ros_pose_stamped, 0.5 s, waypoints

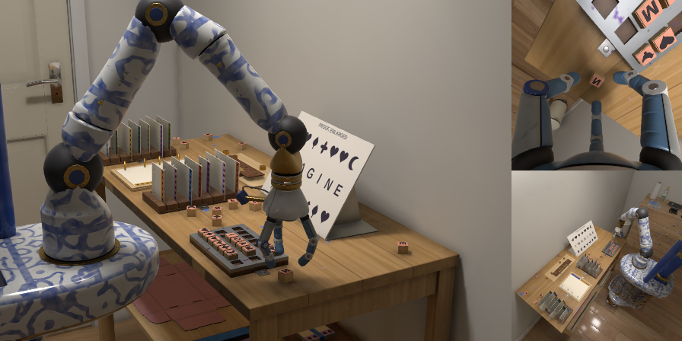R 415 -204 53, -1 1 -100, 97 25 -1, 57, tips 0 -36 146, 32 18 146, -32 18 147. Base. Camera -287 -1390 679, 45 84 -31, 88 -47 0
pose: {position: {x: 0.4155, y: -0.2045, z: 0.0525}, orientation: {x: -0.614, y: -0.789, z: -0.001, w: 0.007}}
gripper: {position: 0.0566}
thumb: {thumb_x: 0.0000, thumb_y: -0.0362, thumb_z: 0.1462}
index: {index_x: 0.0317, index_y: 0.0181, index_z: 0.1462}
middle: {middle_x: -0.0315, middle_y: 0.0179, middle_z: 0.1465}
base: {forward: 0.0000, left: 0.0000, turn_left: 0.000}

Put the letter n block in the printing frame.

pose: {position: {x: 0.4163, y: -0.2059, z: 0.0481}, orientation: {x: -0.622, y: -0.783, z: 0.001, w: 0.006}}
gripper: {position: 0.0567}
thumb: {thumb_x: 0.0000, thumb_y: -0.0363, thumb_z: 0.1462}
index: {index_x: 0.0318, index_y: 0.0182, index_z: 0.1462}
middle: {middle_x: -0.0316, middle_y: 0.0179, middle_z: 0.1465}
